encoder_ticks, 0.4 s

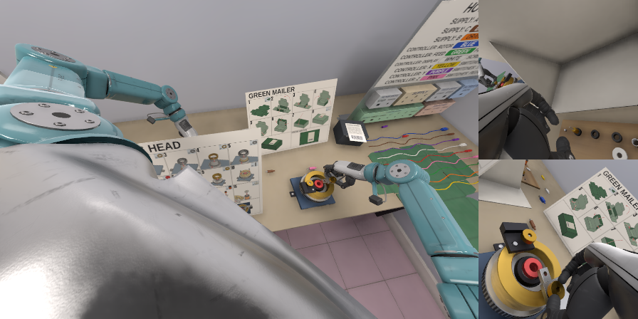R joints 49 17 -53 61 73 -60 -54, 519 -78 100, 1 -1 -100, 24 97 -1, 10, tips 18 30 106, 17 67 108, 7 44 73. L joints 53 81 -91 81 135 -60 -120, 282 460 106, 0 0 -100, 4 100 0, 11, tips 17 -28 107, 18 -66 107, 6 -44 74. Torso joints 432. Base. Head 39 58. Camera 86 43 674, 41 33 -85, 63 -78 0
2602,2244,1450,2740,2876,1363,1438,10,18,30,106,17,67,108,7,44,73,2647,2975,1007,2972,3582,1370,685,11,17,-28,107,18,-66,107,6,-44,74,432,0,0,2048,2492,2711

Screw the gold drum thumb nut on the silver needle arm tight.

2551,2282,1447,2865,2719,1434,1737,0,18,34,104,18,60,105,7,44,71,2647,2975,1008,2972,3583,1370,684,12,17,-28,107,18,-66,108,6,-44,74,432,0,0,2048,2492,2711
